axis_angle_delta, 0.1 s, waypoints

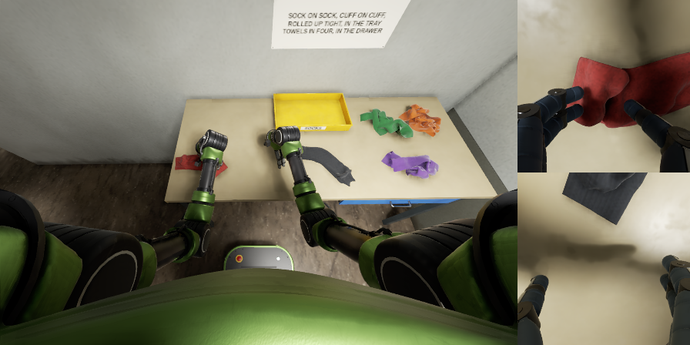R 604 -72 877, 0 0 -100, -86 -51 0, 126, tips 0 -75 145, 12 74 147, -12 74 147. L 551 229 876, 1 1 -100, 46 89 1, 46, tips 0 32 145, 12 -31 146, -12 -31 146. Base. Head 0 63. Camera 97 0 1674, 45 0 -89, 0 -100 0

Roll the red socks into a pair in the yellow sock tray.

right position: 0.0 0.1 0.0; thumb: 0.0 0.0 0.0; index: 0.0 0.0 0.0; middle: 0.0 0.0 0.0
left position: -0.1 -0.1 0.7; rotation: 0.88 -0.47 0.00 1.7; gripper: 4.6; thumb: 0.0 0.1 0.0; index: 0.0 0.0 0.0; middle: 0.0 0.1 0.0
base: 0.0 0.0 0.0
head: 0.1 0.0
